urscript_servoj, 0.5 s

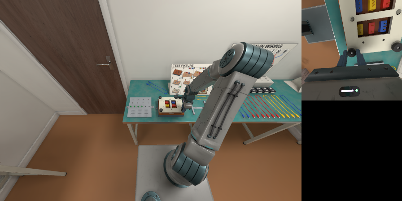R joints 34 35 21 122 -27 27 -80, 460 -123 888, 0 0 -100, 100 -5 0, 27. Torso joints 566. Base. Camera 0 149 1572, 63 -1 -78, -1 -100 0
servoj([0.5976, 0.6102, 0.3579, 2.1345, -0.4639, 0.4738, -1.3975])
rq_move(193)
set_torso([0.566])
set_base([0.000, 0.000, 0.0000])

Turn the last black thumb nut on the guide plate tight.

servoj([0.3763, 0.5809, 0.0901, 2.1366, -0.1149, 0.4295, -0.6012])
rq_move(220)
set_base([0.000, 0.000, 0.0006])
